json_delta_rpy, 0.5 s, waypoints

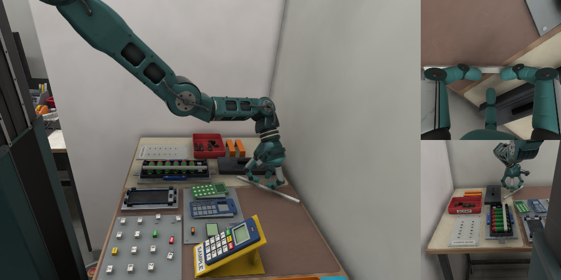R 587 33 6, 0 0 -100, -32 95 0, 35, tips 0 -26 137, 22 13 137, -23 13 136. Base. Camera 280 -575 496, 17 87 -46, 99 -16 5

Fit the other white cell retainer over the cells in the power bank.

{"arm": {"position": {"x": -9.0, "y": -9.8, "z": -20.1}, "rotation": {"roll": 0.3, "pitch": -0.4, "yaw": -0.8}, "thumb": {"thumb_x": 0.0, "thumb_y": -0.1, "thumb_z": 0.0}, "index": {"index_x": 0.2, "index_y": -0.1, "index_z": -0.1}, "middle": {"middle_x": -0.2, "middle_y": -0.1, "middle_z": -0.1}}, "base": {"forward": 0.1, "left": 0.0, "turn_left": 0.0}}
